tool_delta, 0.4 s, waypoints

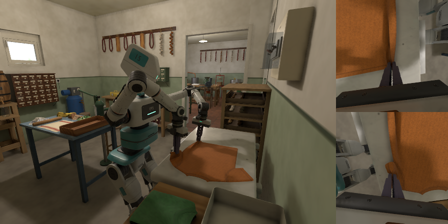R 48 482 930, -3 100 1, 69 3 -73, 5. L 228 506 1170, -11 99 5, -89 -12 44, 5. Base. Camera 1388, 0 24 97, 100 1 0

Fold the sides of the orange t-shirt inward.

R513533469503498479502 L500489486487500500502 B500500500
